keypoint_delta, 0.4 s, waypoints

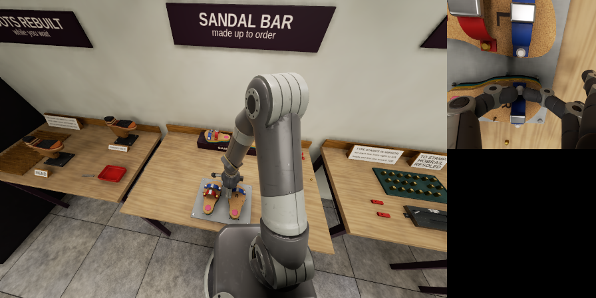R 38 818 393, 0 100 0, 17 0 99, 6, tips 0 -18 158, 30 105 171, 0 12 160, -30 105 171. Base. Camera 1701, 0 76 65, 100 0 0

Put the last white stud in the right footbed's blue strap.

R500505499501500506499500494t500503498i500501499m500497498r500501500 B500500500
